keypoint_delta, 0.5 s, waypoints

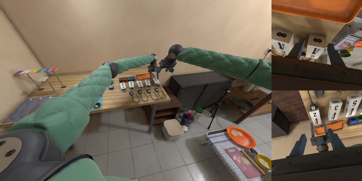R 224 356 686, -11 86 49, -97 0 -23, 58. L 198 515 814, 12 87 -49, 97 0 24, 61. Camera 546, 0 64 77, 100 0 0

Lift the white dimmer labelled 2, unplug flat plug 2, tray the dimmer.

R500500500 L501508494461501492539501511
